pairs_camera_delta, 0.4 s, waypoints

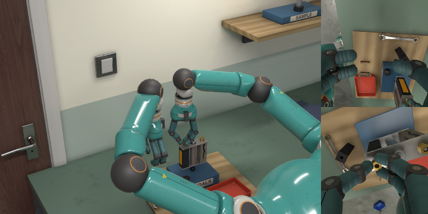R 79 116 1634, 2 88 48, 98 -11 16, 2, tips 0 -10 145, 12 8 147, -12 10 147. L -26 160 1461, 1 88 48, -44 -43 79, 45, tips 0 32 129, 12 -30 131, -12 -30 131. Base. Camera 1962, -1 -87 -49

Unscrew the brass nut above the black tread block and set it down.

R: position x=+0 y=-6 z=-3 rotation rx=+0.0 ry=+0.1 rz=+0.1 grip=-2 thumb thumb_x=+0 thumb_y=+7 thumb_z=-3 index index_x=+0 index_y=-6 index_z=-3 middle middle_x=+0 middle_y=-5 middle_z=-2 | L: position x=+0 y=+0 z=+0 grip=+1 thumb thumb_x=+0 thumb_y=+0 thumb_z=+0 index index_x=+0 index_y=-1 index_z=+0 middle middle_x=+0 middle_y=-1 middle_z=+0 | base forward=+0 left=+0 turn_left=+0.0
